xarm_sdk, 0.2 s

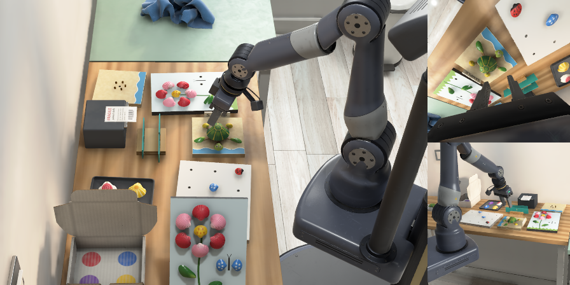R 463 44 921, 32 2 -95, -13 99 -2, 40. Camera -189 1253 2230, 33 -61 -72, -86 -51 4
arm.set_servo_cartesian([462.7, 43.8, 921.0, -178.7, 18.5, -171.9])
arm.set_gripper_position(310)

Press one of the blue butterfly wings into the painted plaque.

arm.set_servo_cartesian([437.8, 90.7, 920.8, -179.0, 17.5, -164.5])
